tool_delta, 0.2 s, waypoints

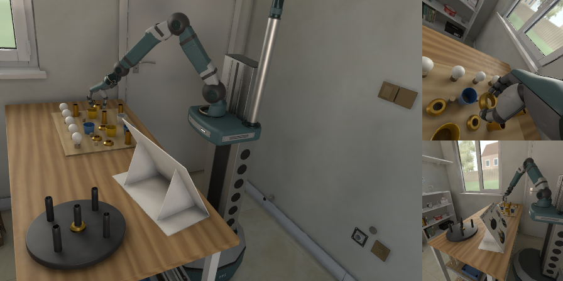R -490 636 1518, -1 100 1, -99 -1 14, 40, tips 15 19 124, 21 74 125, 4 74 125. Base. Camera 796, 6 44 89, 99 -14 0

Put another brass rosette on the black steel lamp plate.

R566475490501501487485t501515497i499489498m500494499 B500500500
